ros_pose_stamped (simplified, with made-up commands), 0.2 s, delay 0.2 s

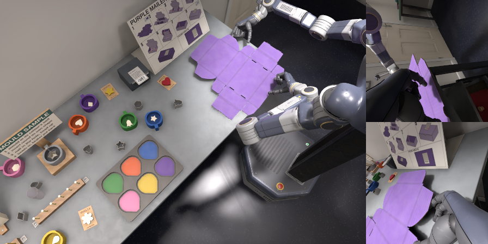R 589 -140 44, -42 82 -39, 89 30 -34, 51, tips 15 2 124, 15 92 125, 6 43 74, -10 40 66, -22 39 60. L 304 -18 35, 68 20 -71, -24 97 4, 51, tips 15 -2 125, 16 -91 126, 6 -43 74, -10 -40 66, -21 -39 60. Base. Camera 224 815 1183, 25 -32 -92, -78 -62 1
right_pose: {position: {x: 0.5889, y: -0.1401, z: 0.0443}, orientation: {x: -0.560, y: -0.616, z: -0.194, w: 0.519}}
right_gripper: {position: 0.0507}
right_thumb: {thumb_x: 0.0148, thumb_y: 0.0017, thumb_z: 0.1242}
right_index: {index_x: 0.0151, index_y: 0.0916, index_z: 0.1253}
right_middle: {middle_x: 0.0063, middle_y: 0.0432, middle_z: 0.0741}
right_ring: {ring_x: -0.0099, ring_y: 0.0402, ring_z: 0.0660}
right_little: {little_x: -0.0216, little_y: 0.0391, little_z: 0.0595}
left_pose: {position: {x: 0.3039, y: -0.0185, z: 0.0350}, orientation: {x: -0.106, y: 0.918, z: 0.066, w: 0.376}}
left_gripper: {position: 0.0507}
left_thumb: {thumb_x: 0.0153, thumb_y: -0.0016, thumb_z: 0.1246}
left_index: {index_x: 0.0164, index_y: -0.0914, index_z: 0.1256}
left_middle: {middle_x: 0.0060, middle_y: -0.0433, middle_z: 0.0743}
left_ring: {ring_x: -0.0096, ring_y: -0.0400, ring_z: 0.0662}
left_little: {little_x: -0.0212, little_y: -0.0390, little_z: 0.0597}
base: {forward: 0.0000, left: 0.0000, turn_left: 0.000}

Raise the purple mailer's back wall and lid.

right_pose: {position: {x: 0.5892, y: -0.1399, z: 0.0441}, orientation: {x: -0.560, y: -0.616, z: -0.194, w: 0.519}}
right_gripper: {position: 0.0500}
right_thumb: {thumb_x: 0.0144, thumb_y: 0.0022, thumb_z: 0.1246}
right_index: {index_x: 0.0153, index_y: 0.0913, index_z: 0.1252}
right_middle: {middle_x: 0.0063, middle_y: 0.0433, middle_z: 0.0738}
right_ring: {ring_x: -0.0099, ring_y: 0.0403, ring_z: 0.0658}
right_little: {little_x: -0.0214, little_y: 0.0393, little_z: 0.0591}
left_pose: {position: {x: 0.3659, y: -0.0300, z: 0.0385}, orientation: {x: -0.040, y: 0.923, z: 0.012, w: 0.382}}
left_gripper: {position: 0.0505}
left_thumb: {thumb_x: 0.0153, thumb_y: -0.0022, thumb_z: 0.1243}
left_index: {index_x: 0.0158, index_y: -0.0920, index_z: 0.1256}
left_middle: {middle_x: 0.0060, middle_y: -0.0433, middle_z: 0.0736}
left_ring: {ring_x: -0.0096, ring_y: -0.0400, ring_z: 0.0663}
left_little: {little_x: -0.0210, little_y: -0.0390, little_z: 0.0598}
base: {forward: -0.0001, left: 0.0000, turn_left: 0.000}
